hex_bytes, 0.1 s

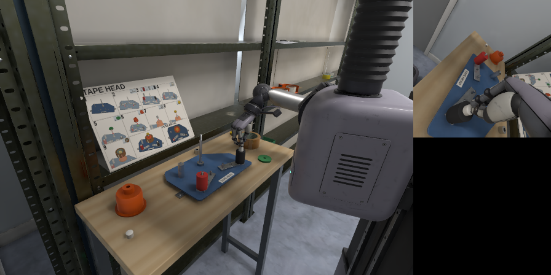R 136 365 755, 0 100 0, -83 0 -56, 0, tips 12 33 104, 20 40 105, 5 43 105, -8 35 50. Base. Camera 1370, 1 41 91, 100 -2 0

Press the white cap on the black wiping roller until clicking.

8268E27CD7F98097BFA098027D48007FC81B8057F582C7F7800800800800800800
